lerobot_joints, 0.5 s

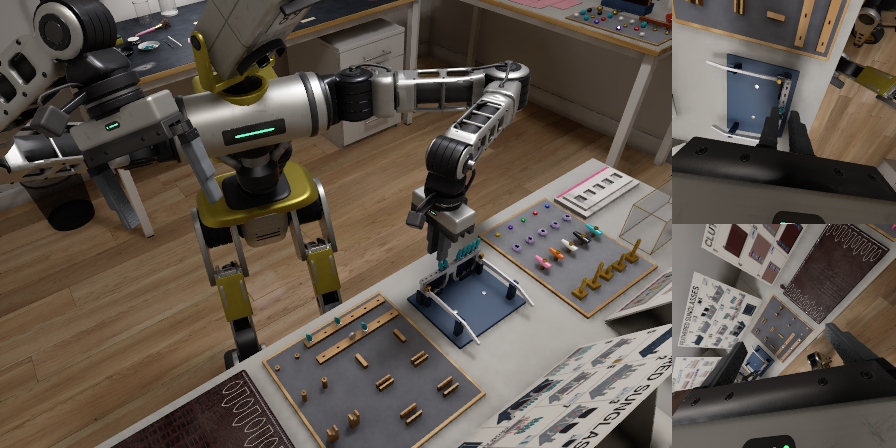R joints 123 41 -73 95 -75 103 -93, 431 -152 433, 40 19 -90, -36 -87 -34, 110. L joints 97 69 -93 124 94 -91 -19, 355 269 133, 0 0 -100, -96 -27 0, 14. Torso joints 345. Base. Camera 935 -95 799, -72 21 -66, 32 94 -5
{"right_j1.pos": 122.8, "right_j2.pos": 40.9, "right_j3.pos": -72.5, "right_j4.pos": 95.2, "right_j5.pos": -74.9, "right_j6.pos": 103.2, "right_j7.pos": -93.2, "right_grip.pos": 100, "left_j1.pos": 97.2, "left_j2.pos": 69.2, "left_j3.pos": -93.4, "left_j4.pos": 124.0, "left_j5.pos": 94.2, "left_j6.pos": -91.3, "left_j7.pos": -19.4, "left_grip.pos": 13, "t1.pos": 345.0, "forward.pos": 0.0, "left.pos": 0.0, "turn_left.pos": 0.0}

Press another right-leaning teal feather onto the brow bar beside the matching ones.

{"right_j1.pos": 122.8, "right_j2.pos": 40.9, "right_j3.pos": -72.5, "right_j4.pos": 95.1, "right_j5.pos": -74.8, "right_j6.pos": 103.2, "right_j7.pos": -93.3, "right_grip.pos": 100, "left_j1.pos": 99.6, "left_j2.pos": 52.2, "left_j3.pos": -93.5, "left_j4.pos": 119.5, "left_j5.pos": 97.2, "left_j6.pos": -90.5, "left_j7.pos": -7.1, "left_grip.pos": 16, "t1.pos": 344.6, "forward.pos": -0.1, "left.pos": 0.0, "turn_left.pos": 0.0}
